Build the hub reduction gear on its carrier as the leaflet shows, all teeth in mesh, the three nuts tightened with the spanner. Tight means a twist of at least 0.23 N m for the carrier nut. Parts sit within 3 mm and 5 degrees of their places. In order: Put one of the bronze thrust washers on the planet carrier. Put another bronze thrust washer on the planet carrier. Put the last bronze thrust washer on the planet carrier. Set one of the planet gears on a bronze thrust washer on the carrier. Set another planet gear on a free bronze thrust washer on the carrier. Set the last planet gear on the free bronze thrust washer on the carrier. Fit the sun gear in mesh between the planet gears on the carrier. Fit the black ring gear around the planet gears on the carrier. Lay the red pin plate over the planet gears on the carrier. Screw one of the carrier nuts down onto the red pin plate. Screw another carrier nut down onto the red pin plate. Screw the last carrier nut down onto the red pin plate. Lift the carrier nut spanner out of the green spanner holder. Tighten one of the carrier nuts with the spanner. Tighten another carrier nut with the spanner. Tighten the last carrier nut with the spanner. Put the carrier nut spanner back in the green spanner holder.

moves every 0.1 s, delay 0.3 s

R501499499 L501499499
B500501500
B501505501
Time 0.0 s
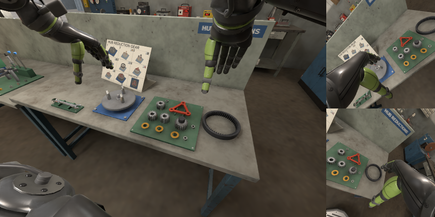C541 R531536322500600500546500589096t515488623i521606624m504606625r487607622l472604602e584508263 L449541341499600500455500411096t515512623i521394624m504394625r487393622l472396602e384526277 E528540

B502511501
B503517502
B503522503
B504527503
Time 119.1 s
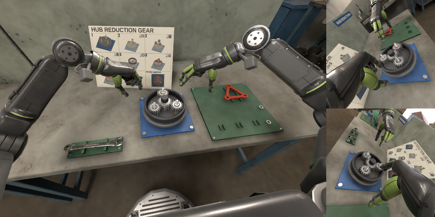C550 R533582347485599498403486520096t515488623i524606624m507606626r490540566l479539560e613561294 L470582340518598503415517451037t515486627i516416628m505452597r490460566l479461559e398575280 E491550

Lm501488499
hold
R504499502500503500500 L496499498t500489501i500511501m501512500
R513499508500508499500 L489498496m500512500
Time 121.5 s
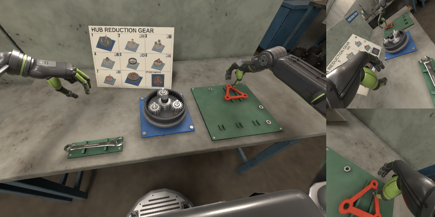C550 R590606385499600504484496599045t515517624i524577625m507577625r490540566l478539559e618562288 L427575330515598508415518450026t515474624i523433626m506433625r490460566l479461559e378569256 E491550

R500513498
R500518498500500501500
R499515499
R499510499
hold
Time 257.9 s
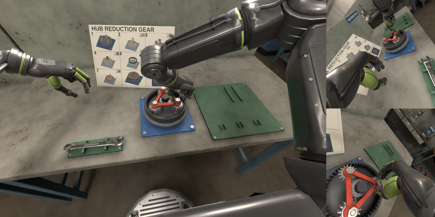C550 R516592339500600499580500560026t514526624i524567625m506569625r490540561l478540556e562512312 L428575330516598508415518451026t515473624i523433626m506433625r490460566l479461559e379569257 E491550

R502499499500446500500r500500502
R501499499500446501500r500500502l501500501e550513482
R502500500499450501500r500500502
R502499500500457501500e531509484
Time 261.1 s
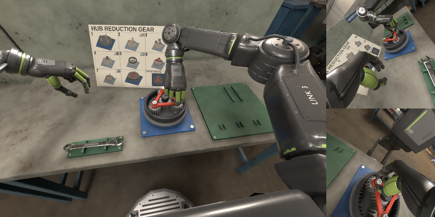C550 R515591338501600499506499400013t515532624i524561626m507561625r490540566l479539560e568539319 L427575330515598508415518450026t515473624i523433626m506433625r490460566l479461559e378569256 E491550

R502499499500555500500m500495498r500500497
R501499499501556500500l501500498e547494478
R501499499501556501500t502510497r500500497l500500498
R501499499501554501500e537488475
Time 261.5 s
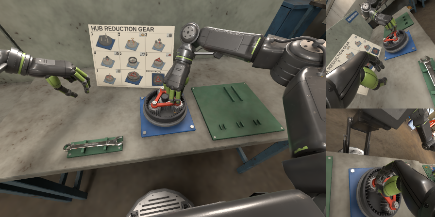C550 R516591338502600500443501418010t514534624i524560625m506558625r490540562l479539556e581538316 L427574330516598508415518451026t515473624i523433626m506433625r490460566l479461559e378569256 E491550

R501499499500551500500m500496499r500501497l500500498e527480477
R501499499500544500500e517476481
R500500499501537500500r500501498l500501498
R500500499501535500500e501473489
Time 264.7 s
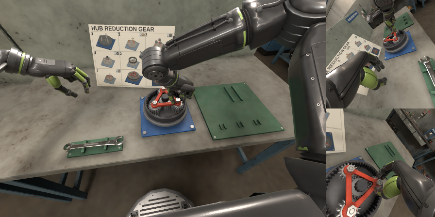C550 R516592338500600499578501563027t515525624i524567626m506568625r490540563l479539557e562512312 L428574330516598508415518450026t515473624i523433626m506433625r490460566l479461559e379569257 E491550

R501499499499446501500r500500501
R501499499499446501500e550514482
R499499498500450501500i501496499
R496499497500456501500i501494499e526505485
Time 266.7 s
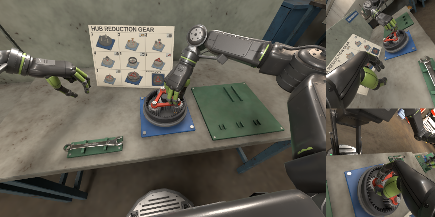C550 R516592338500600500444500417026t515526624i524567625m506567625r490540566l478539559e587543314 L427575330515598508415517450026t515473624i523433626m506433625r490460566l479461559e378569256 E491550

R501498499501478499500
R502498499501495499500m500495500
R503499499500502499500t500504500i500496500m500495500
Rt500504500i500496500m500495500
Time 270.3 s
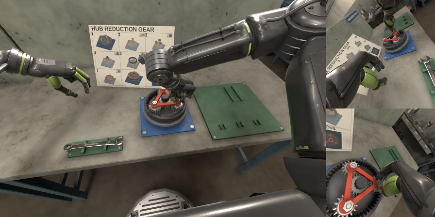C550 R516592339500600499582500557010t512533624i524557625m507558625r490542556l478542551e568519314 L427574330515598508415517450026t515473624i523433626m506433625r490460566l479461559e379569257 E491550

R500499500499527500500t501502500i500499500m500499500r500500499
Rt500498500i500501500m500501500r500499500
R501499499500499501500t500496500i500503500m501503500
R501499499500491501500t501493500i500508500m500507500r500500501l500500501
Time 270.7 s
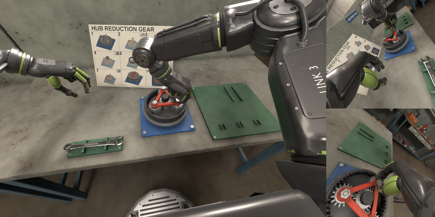C550 R516592339501600500600499493010t512533624i524558625m507559626r490543556l478542551e555517314 L428574330515598508415518450026t515473624i523433626m506433625r490460566l479461559e379569257 E491550

R501499500500472501500t502493500i500510500m500509499r500499502l500499504
R500499499499454501500t502496500i500507500m500506499r500499506l501497504e515487494
R501499498499447501500t502499500i499503500m500502500r500499504l500499504
R502499499500445501500t502501500i499500500m500499500l500500502
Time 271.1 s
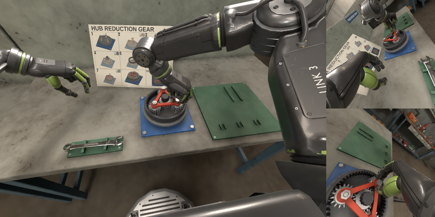C550 R516592339501600500600499492017t512529624i524561625m507563626r490542556l478542551e555517314 L428574330515598508415518451026t515473624i523433626m506433625r490460566l479461559e379569257 E491550

R501499500500445501500t501501500r500500505l501500502e535492491
R501499500500446500500l501500502
R501499499500446500500
R501500499500446501500r500500502l500500502e552509485
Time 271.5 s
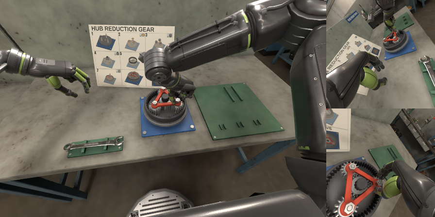C550 R516592339500600499579501562027t514525624i524568625m507568625r490541561l478540556e565513312 L428574330516598508415518451026t515473624i523433626m506433625r490460566l479461559e379569257 E491550

R502499499500446501500
R502499499500448501500e546514481
R502499500499454501500e534507482
R501499501499460501500l501499501
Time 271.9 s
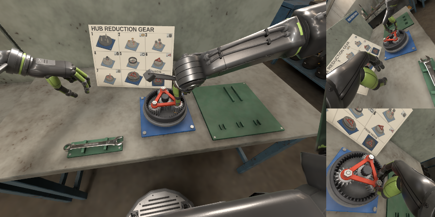C550 R515592339501600499508501600026t515526624i523568625m507568625r490541565l478540558e584513307 L427575330516598508415518451026t515473624i523433626m506433625r490460566l479461559e378569257 E491550

R501499500499463501500e517505490
R501500500500466501500
R500499501500468501500e513523501
R501499500500467500500e512537506
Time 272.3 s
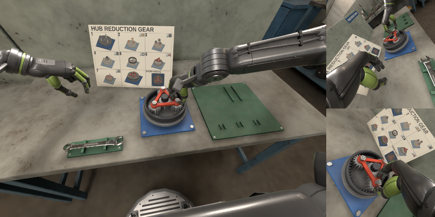C550 R515592338501600499435502576026t515526624i523568625m507567625r490540566l479539559e599517300 L427574330515598508415518450026t515473624i523433626m506433625r490460566l479461559e378569257 E491550

R502499500500464500500e508543509
R501499499500462501500e500542512
R501500499500460501500
R500500499500455500500
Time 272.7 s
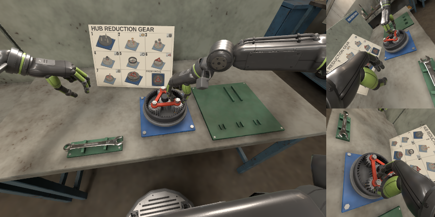C550 R516592339502600499407502536026t515526624i523568625m507567625r490540566l479539560e604526300 L427574330515598508415518450026t515473624i523433626m506433625r490460566l479461559e378569257 E491550

R499499499500449500500m500501501
R499499499500446500500e461509525
R500500499500446500500
R500499499500445500500e452502522
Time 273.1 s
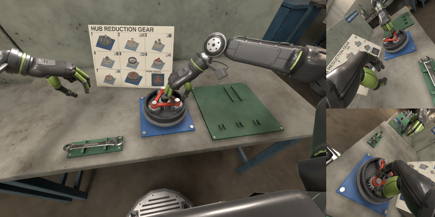C550 R516592339501600500402501483026t515526624i523568625m507567625r490540566l479539560e601540306 L427574330515598508415517451026t515473624i523433626m506433625r490460566l479461559e378569257 E491550

R500500498500444500500
R500499499500445499500e453497513
R501500499500449499500t500505500i500496500m500494500e456489510
R501499499501469499500
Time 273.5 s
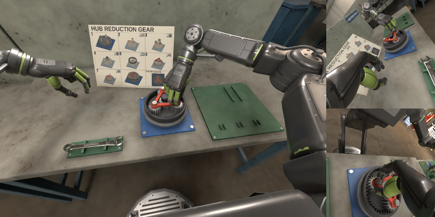C550 R516592338500600500445500416026t515526624i523568625m506568626r490540566l479539560e584543315 L427575330515598508415517450026t515473624i523433626m506433625r490460566l479461559e378569256 E491550

Rt500505500i500495500m500494499
R502499500501500499500t500504500i500495500m500494499
R502499500500502499500t500504500i500495500m500494500
Rt500505500i500495500
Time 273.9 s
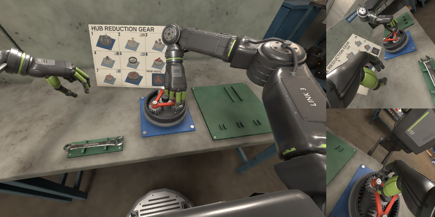C550 R516592338500600499510499401018t515530624i523564625m506562626r490540566l479539560e569541319 L428575330516598508415518450026t515473624i523433626m506433625r490460566l479461559e379569256 E491550

Rt501501500i500499500m500499500
Rt501506498i500498499m500497498r500500499l500500499
Rt501510496i499496498m499495497r500500497l500500498
Rt501512496i499495498m499494497l501500497
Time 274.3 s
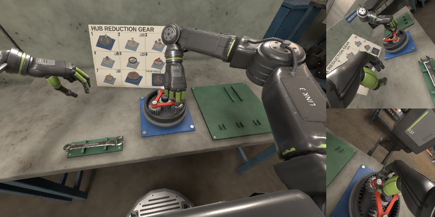C550 R516592338500600499509499400012t514532625i524560626m507559626r490540566l479539560e568541319 L427574330515598508415518451026t515473624i523433626m506433625r490460566l479461559e378569256 E491550

Rr500500497
R502499499t502511497i499494498m500494497r500500497l501501497
Rr500500497
Rr500500497l500500498
Rr500500497l500500498
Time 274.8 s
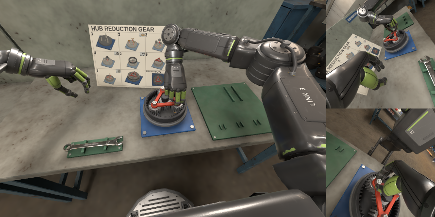C550 R516592338501600499509499400010t514534624i524560625m506558625r490540563l479539557e568541319 L427575330515598508415518450026t515473624i523433626m506433625r490460566l479461559e378569256 E491550

hold
Rr500501497l500501498
R502499499501512500500t503514496i499493498m500493497e507498499
R502499499501532500500t503515496i499492498m500492497
R503499499500546500500r499501499l500501499e536500491
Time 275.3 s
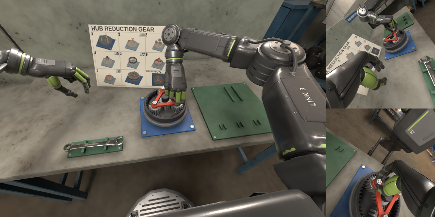C550 R516592338501600499509499400010t514534624i524560625m506558625r490540559l479539553e568541319 L428574330516598508415518450026t515473624i523433626m506433625r490460566l479461559e379569256 E491550

R503499499500550500500t502515495
R502499499500551500500e542496484
R502499499500551500500t503515495m499492496r500501499l500501499
R502499499500551500500
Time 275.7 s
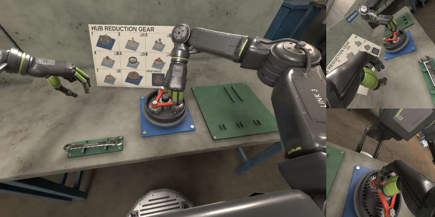C550 R516592338501600500469500405010t514534624i524559625m507558625r490541557l479540552e577540317 L428574330516598508415518450026t515473624i523433626m506433625r490460566l479461559e379569256 E491550

R502499499501551500500e536489477
R502499499501550500500
R501499499501546501500
R501499499500542501500e513475483
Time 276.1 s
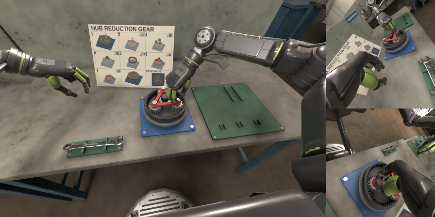C550 R516592338502600500417501444009t514534624i524560626m507558625r490542556l478542551e594538310 L427574330516598508415518451026t515473624i523433626m506433625r490460566l479461559e378569256 E491550

R501499499500538500500
R501499499501535500500
R501499499501533500500e498484495
R501499499500533500500t502510497i498494498m500495498r500501500e498499501
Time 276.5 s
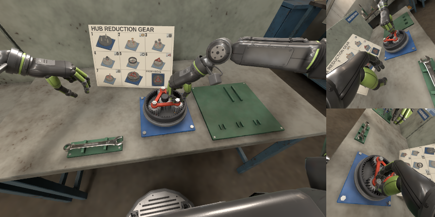C550 R516592339501600499402501519009t515534624i524560626m506558625r490542556l478542551e604530301 L427574330515598508415518451026t515473624i523433626m506433625r490460566l479461559e378569257 E491550

R501499500500534500500t502512496i498493497e497512507
R501499500500537500500t502511497e493515512
R501499500501542499500t502513496m499494498
R501499500501546499500t502515495i498491497m499493497
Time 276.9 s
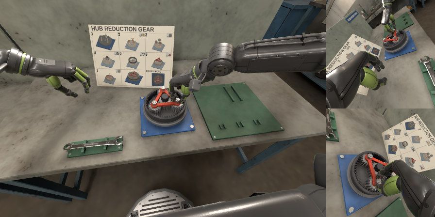C550 R516592338501600499423501564009t515534624i524560626m506558625r490543556l478542551e604524299 L427574330515598508415518451026t515473624i523433626m506433625r490460566l479461559e378569257 E491550

R500498500501548500500m499494497
R501498500500550500500e454490521
R501498500500551500500t501516495m500496498e450486518
R501498500500548499500e453487514
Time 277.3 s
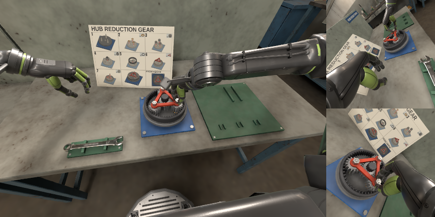C550 R516592338501600499465501594009t516534624i524560625m506557625r490543556l478542551e597527305 L427575330515598508415517451026t515473624i523433626m506433625r490460566l479461559e378569257 E491550

R501498500500530499500
R501498500500511499500i499494498
hold
R502498500
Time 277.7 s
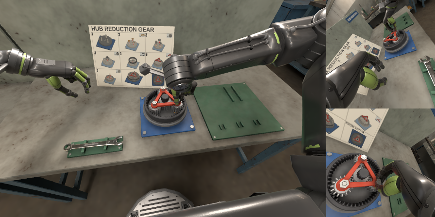C550 R516592338500600499545501589009t514533625i523558625m506556625r490543556l478542551e578522313 L427575330515598508415517450026t515473624i523433626m506433625r490460566l479461559e379569257 E491550

R502498500500502501500t504518494i499493498
R501498501500512501500
R501498501500521501500
R501498501500516500500
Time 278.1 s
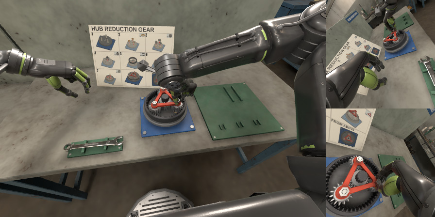C550 R516592338501600499553500585009t513533625i524558625m506557625r490543556l478542551e575522314 L428575330515598508415518451026t515473624i523433626m506433625r490460566l479461559e378569257 E491550

Rt506518494i498494497m500493497
hold
hold
R501497501499512501500t508520493i498493498e490492499
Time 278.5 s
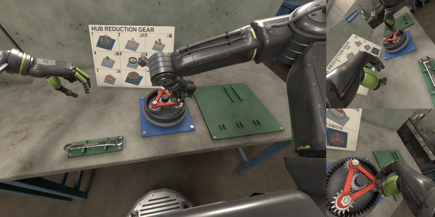C550 R516592338500600500569500572009t512533624i524558625m506558625r490543556l478542551e571522315 L427575330515598508415518450026t515473624i523433626m506433625r490460566l479461559e379569257 E491550

R501497502499522501500e482487498
R501497502500516501500
Rt509520493
R502498501500502501500
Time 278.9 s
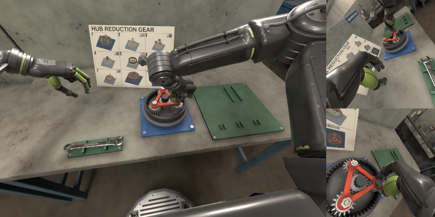C550 R516592338500600499574501567009t512533624i523558625m507557625r490543556l478542551e569521315 L427575330515598508415517451026t515473624i523433626m506433625r490460566l479461559e378569257 E491550

hold
hold
R501497501t508516495i499495498m499494497
Rt503505499i500498499m500498499
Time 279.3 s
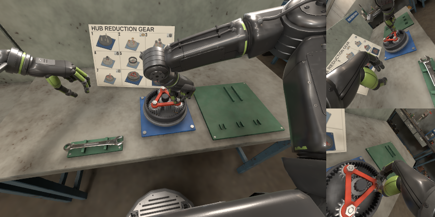C550 R516592338500600499583501556010t512532624i523557625m507558625r490543556l478542551e566519315 L428574330516598508415518450026t515473624i523433626m506433625r490460566l479461559e379569257 E491550

R501496501t500499500i500501500m500501500
R501494501t500497500i500503500m500503500
R501490500t500496500i500506501m500505500
R501486499t502494499i500509500m500510499r500498503l500498504e499487495
R501484499t503496500m500508500r500499503l500499503e497480492
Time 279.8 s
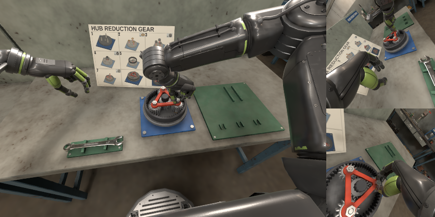C550 R516591339500600500583501555012t511530625i523557625m507558626r490543556l478542551e566519314 L428574330515598508415518451026t515473624i523433626m506433625r490460566l479461559e379569257 E491550

R501485499500496500500t503499500m500505500r500498507l501498506e500484492
R501491499500478500500r500500504e514492493
R501497499500458500500r500500504l500500503e532500493
R502499499500449500500r500500502l500500502
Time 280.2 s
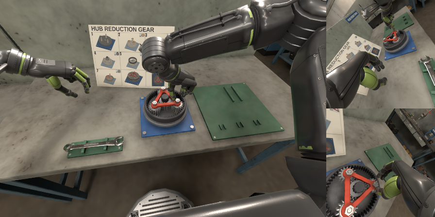C550 R516586339499600500583501556027t513524624i523566625m507568625r490542559l478541554e566514312 L427575330515598508415518451026t515473624i523433626m506433625r490460566l479461559e378569256 E491550

R503498499500450500500i501501501r500500502l500500502
R505493502501464502500l501499502
R507488505502478504500t501494500i500506500m500506500r500499501
R510489508503480505500t501491500i500509500m500509500r500499501
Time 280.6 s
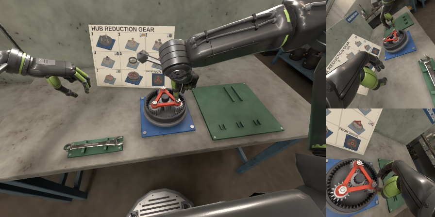C550 R516584339500600499536501593027t514526625i523567625m507568625r490541564l478540558e578513309 L428575330516598508415518451026t515473624i523433626m506433625r490460566l479461559e378569257 E491550

R513493510503476506500t500492500r500499501
R516496512504473507500i500504500
R517497512505472508500e541524474
R516498512506472507500e534522475
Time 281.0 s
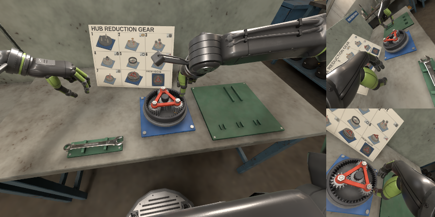C550 R519580342495600501497499600040t515519625i524575625m507575625r490540565l479539559e595517303 L427575330516598508415518450026t515473624i523433626m506433625r490460566l479461559e379569257 E491550

R515497512507472507500e527521478
R514498511507473506500
R514498511507475506500
R513497511508476506500
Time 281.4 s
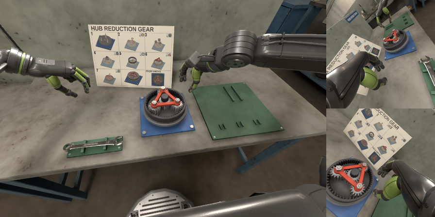C550 R524579347485599504462491592045t515517625i524577625m507577625r490540566l479539559e611527293 L427574330515598508415517450026t515473624i523433626m506433625r490460566l479461559e378569257 E491550

R513497511509476505500e508523495
R514498511510475505500e504528500
R514498511511474505500e501525503
R513497510511476505500e497519507
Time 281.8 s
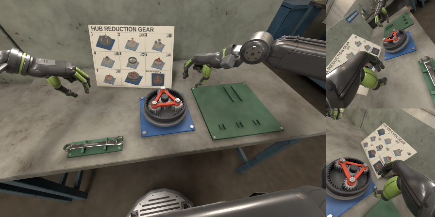C550 R529579352474596506432477570045t515517625i524577625m507577625r490540566l479539559e619535287 L427574330515598508415517450026t515473624i523433626m506433625r490460566l479461559e378569257 E491550

R510497508510480504500
R506498505507487503500
R502498501503494501500
R500499499501498500500
